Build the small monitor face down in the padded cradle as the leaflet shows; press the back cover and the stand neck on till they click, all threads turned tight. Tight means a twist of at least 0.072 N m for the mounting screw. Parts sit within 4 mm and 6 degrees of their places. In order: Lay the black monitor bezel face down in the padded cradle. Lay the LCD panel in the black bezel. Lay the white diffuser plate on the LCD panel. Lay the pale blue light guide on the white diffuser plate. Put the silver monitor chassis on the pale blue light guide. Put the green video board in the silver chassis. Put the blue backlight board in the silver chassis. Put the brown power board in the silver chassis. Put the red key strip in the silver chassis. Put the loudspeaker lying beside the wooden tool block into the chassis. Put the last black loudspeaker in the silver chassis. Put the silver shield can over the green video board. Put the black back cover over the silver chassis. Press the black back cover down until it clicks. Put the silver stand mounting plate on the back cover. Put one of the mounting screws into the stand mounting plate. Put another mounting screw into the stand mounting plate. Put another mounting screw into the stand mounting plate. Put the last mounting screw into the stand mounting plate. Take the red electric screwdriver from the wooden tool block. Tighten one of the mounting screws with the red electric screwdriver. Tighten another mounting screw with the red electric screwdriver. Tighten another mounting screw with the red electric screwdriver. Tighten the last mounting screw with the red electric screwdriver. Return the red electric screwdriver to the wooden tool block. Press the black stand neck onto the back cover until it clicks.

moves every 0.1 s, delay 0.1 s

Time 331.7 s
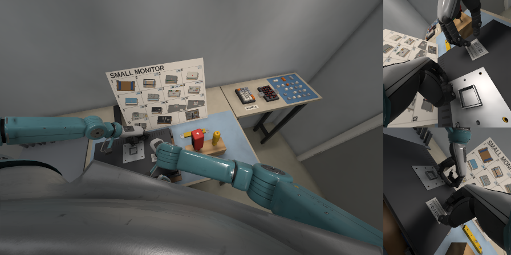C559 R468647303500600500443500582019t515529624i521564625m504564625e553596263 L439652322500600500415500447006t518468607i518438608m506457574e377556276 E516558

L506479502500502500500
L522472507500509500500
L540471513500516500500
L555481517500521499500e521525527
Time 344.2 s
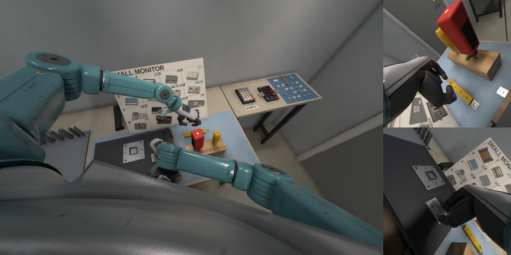C559 R468647303500600500443500582019t515529624i521564625m504564625e553596263 L503640339500600500401500510010t518471606i518435607m507456575e420555317 E516558

L535530518501517500500
L523540512501513500500
L512536507501508500500
L504525504501504500500
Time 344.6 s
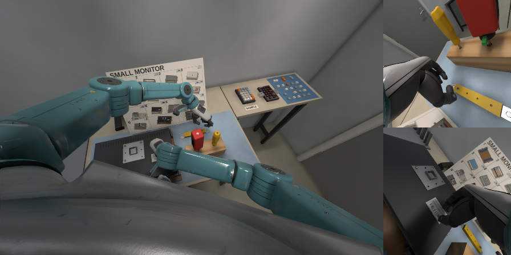C559 R468646303500600500443500582019t515529624i521564625m504564625e553596263 L517653345500600499406501533010t518471606i518435607m507456575e445570316 E516558

L499513503
hold
hold
hold
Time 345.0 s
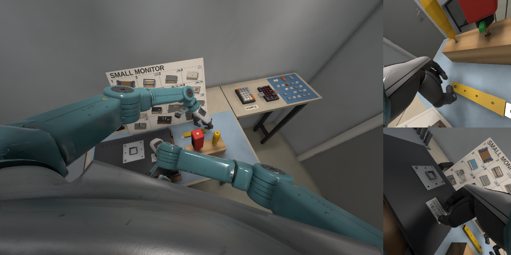C559 R468646303500600500443500582019t515529624i521564625m504564625e553596263 L517658346500600500406500535010t518471606i518435607m507456575e453575313 E516558

hold
hold
L500500501
hold
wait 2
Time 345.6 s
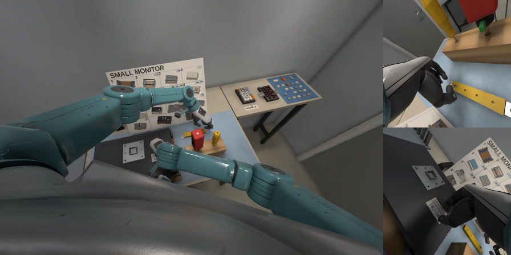C559 R468646303500600500443500582019t515529624i521564625m504564625e553596263 L517658346500600500406500535010t518471606i518435607m507456575e453575313 E516558

L501505500
L502510500
L503514499
L503515500
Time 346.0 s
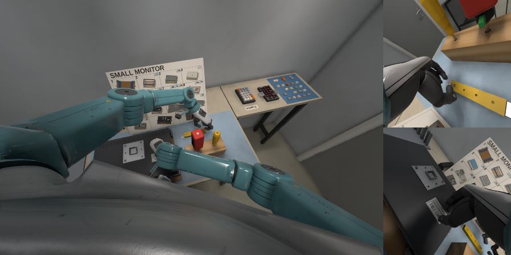C559 R468647303500600500443500582019t515529624i521564625m504564625e553596263 L518660346500600500406500535010t518471606i518435607m507456575e455576312 E516558

L502513500
L501509500
L500505500
hold
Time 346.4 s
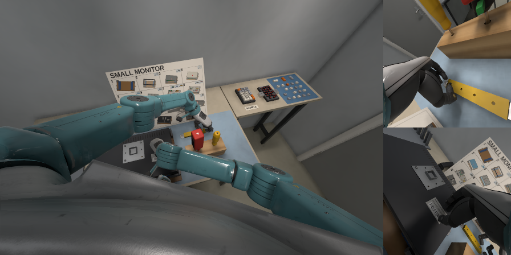C559 R468646303500600500443500582019t515529624i521564625m504564625e553596263 L518665346500600500406500535010t518471606i518435607m507456575e463579309 E516558

hold
Lt500498500i500502500
Lt500495500i500504500
hold
Li500504500
Li501504500
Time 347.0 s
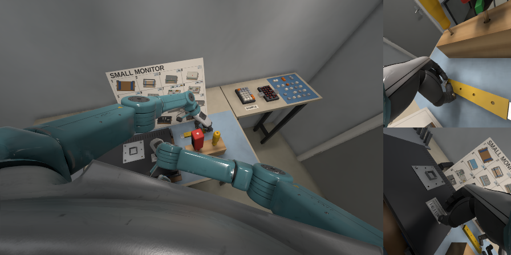C559 R468646303500600500443500582019t515529624i521564625m504564625e553596263 L518665346500600500406500535005t518467606i518438607m507456575e464579308 E516558

Lt500499500i501504500
Lt500498500i501504500
Lt500498500i500504500
Lt500497500i500504500
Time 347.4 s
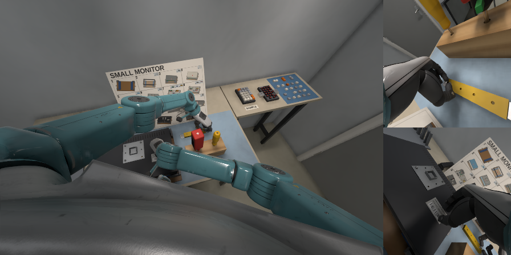C559 R468646303500600500443500582019t515529624i521564625m504564625e553596263 L518665346500600500406500535001t518465606i519443607m507456575e464579308 E516558

Lt500497500i500504500
Lt500502500i500500501
Lt500499499i500502499m500500499
Lt500498498i500503498m500500497
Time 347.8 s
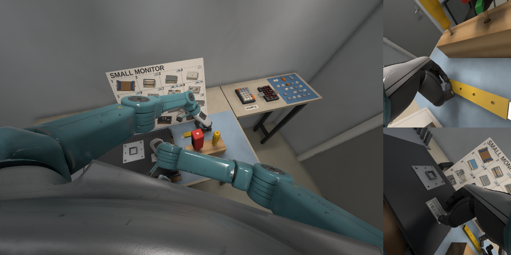C559 R468646303500600500443500582019t515529624i521564625m504564625e553596263 L518665346500600500406500535000t518464607i519445608m507456575e464579308 E516558

Lt500496498i501504498
Lm500500497
Lm500500497
Lm500500497
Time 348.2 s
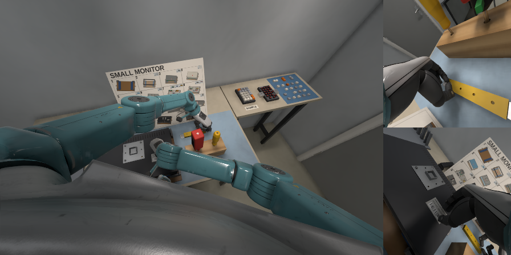C559 R468646303500600500443500582019t515529624i521564625m504564625e553596263 L518665346500600500406500535000t518464606i519446608m507456572e464579308 E516558

Lm500500497
hold
Lm500500497
L500500499
